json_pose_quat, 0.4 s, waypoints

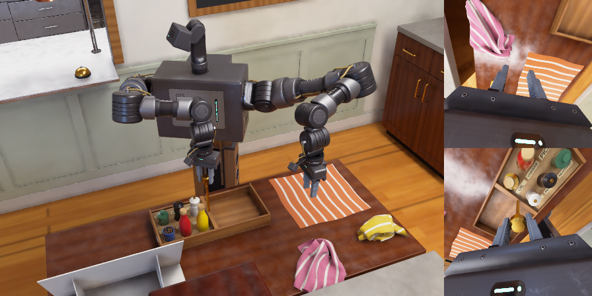R 363 74 216, 1 0 -100, -19 -98 0, 32. L 401 450 242, 0 0 -100, -87 -49 0, 40. Base. Camera 1634 423 1272, -80 -18 -57, -19 98 -4
{"right": {"position": [0.363, 0.074, 0.216], "rotation": [0.000, 0.995, -0.098, 0.004], "gripper": 0.032}, "left": {"position": [0.401, 0.450, 0.242], "rotation": [0.002, 0.864, -0.504, 0.000], "gripper": 0.040}, "base": [0.000, 0.000, 0.000]}

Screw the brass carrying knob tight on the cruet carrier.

{"right": {"rotation": [0.001, 0.977, -0.211, 0.004], "gripper": 0.028}}
